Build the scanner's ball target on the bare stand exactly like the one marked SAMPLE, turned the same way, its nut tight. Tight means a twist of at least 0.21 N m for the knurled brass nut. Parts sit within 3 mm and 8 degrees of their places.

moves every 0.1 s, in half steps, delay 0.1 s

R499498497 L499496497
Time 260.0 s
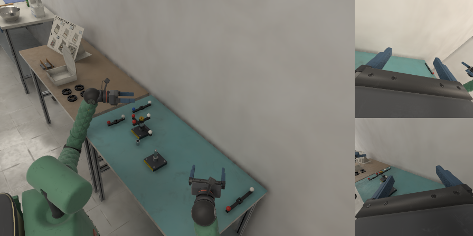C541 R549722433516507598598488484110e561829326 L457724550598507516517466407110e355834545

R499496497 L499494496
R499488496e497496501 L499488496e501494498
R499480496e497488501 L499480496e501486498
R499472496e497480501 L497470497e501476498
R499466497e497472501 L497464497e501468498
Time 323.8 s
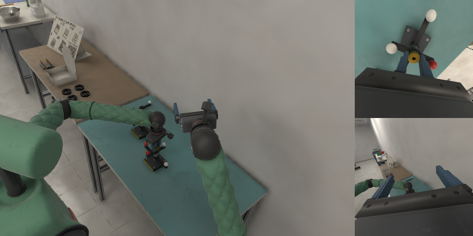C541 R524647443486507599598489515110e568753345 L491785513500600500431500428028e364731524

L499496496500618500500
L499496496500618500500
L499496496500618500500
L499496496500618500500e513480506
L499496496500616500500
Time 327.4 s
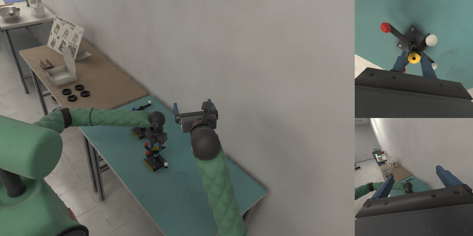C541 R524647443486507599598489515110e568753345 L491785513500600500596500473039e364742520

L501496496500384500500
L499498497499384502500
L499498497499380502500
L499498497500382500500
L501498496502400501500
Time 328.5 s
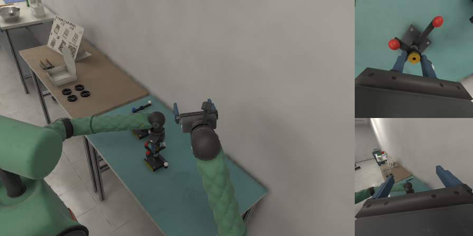C541 R524647443486507599598489515110e568753345 L491785513500600500543500590039e367755513

hold
hold
hold
hold
L499496496500522500500
L499496496500568500500
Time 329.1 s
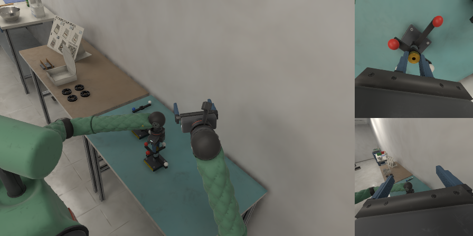C541 R524647443486507599598489515110e568753345 L491785513500600500543500590028e367755513

L499496496500604500500
L499496497500616500500
L499496497500618500500
L499496497500618500500
L499496497500620500500
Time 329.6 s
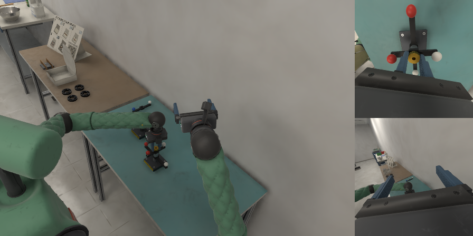C541 R524647443486507599598489515110e568753345 L491785513500600500595500530028e365748517

L499496497500618500500
L499496497500616500500
L499496496500616500500
L499496496500614500500
L499496496500618500500
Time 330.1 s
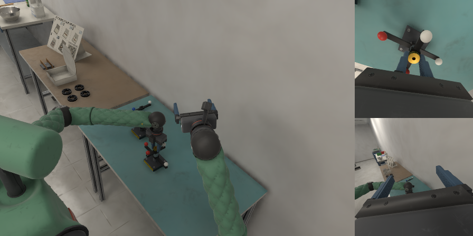C541 R524647443486507599598489515110e568753345 L491785513500600500574500433028e365740521

L499496496500616500500
L499496496500616500500
L499496496500616500500
L499496496500620500500
L499496496500620500500
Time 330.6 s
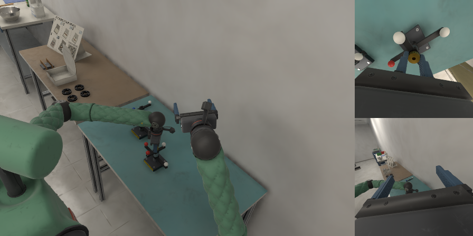C541 R524647443486507599598489515110e569753345 L491785513500600500480500402028e364733523

L499496496500616500500
L499496496500618500500
L499496496500616500500
L499496496500618500500
L499496496500618500500
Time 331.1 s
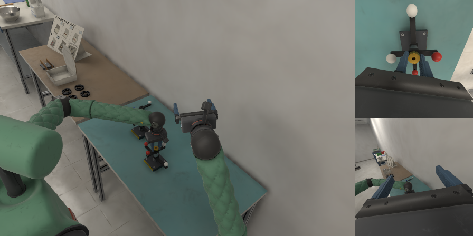C541 R524647443486507599598489515110e569753345 L491785513500600500405500468028e364728525

L499496496500616500500e513478506
L499496496500616500500
L499496496500616500500
L499496496500600500500
L499496496500558500500
